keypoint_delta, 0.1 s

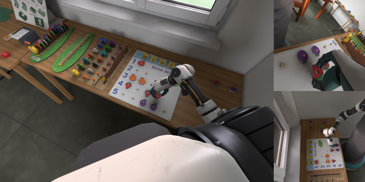R 133 692 362, 0 100 0, -100 0 -9, 35, tips 15 21 124, 24 71 125, 7 71 125, -10 43 56, -22 42 51. Base. Camera 1497, 0 87 49, 100 0 0

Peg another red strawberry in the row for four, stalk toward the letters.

R499502499487499499516499502t501515496i499492498m500492498r500499500l501500501
